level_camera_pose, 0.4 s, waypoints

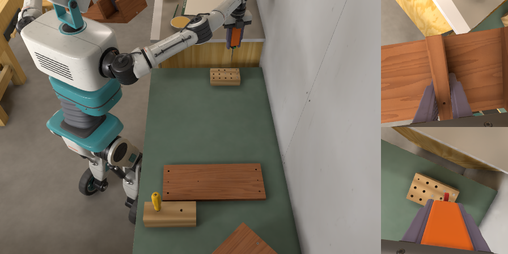R 198 982 1286, -1 100 1, 96 1 27, 42. L -366 842 1396, 26 96 -13, 83 -29 -48, 18. Base. Camera 1180, -1 78 62, 100 1 0
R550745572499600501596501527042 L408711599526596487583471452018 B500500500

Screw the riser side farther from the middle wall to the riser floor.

R549749571499600501596501527032 L408710599525596488583473452000
